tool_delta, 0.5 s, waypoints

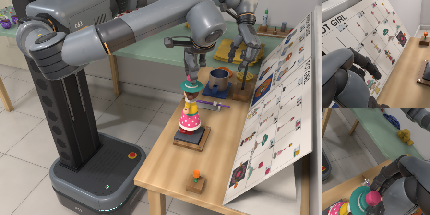R 78 436 731, 2 100 0, -4 0 100, 27, tips 16 25 123, 25 68 125, 6 69 124, -13 41 67. L 251 489 897, -35 92 -17, -44 0 90, 30, tips 17 -14 124, 26 -78 125, 6 -44 75, -13 -41 66. Base. Camera 680, -2 60 80, 100 3 0

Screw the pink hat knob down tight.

R500501499499501440492t500504500i500499500m500495500r500500500 L500500500500500500501t500500500i500500500m500500500r500500500 B500500500
